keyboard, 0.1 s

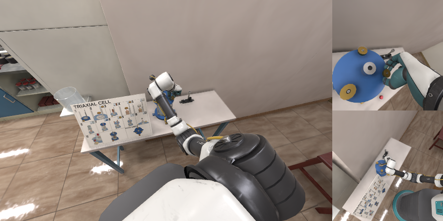R 42 522 552, 0 100 0, 56 1 83, 24, tips 11 27 124, 24 66 124, 6 66 124, -10 40 64, -21 39 58. Base. Head -35 50. Camera 714, 0 77 64, 100 0 0

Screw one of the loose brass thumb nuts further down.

> d1 q11 z2
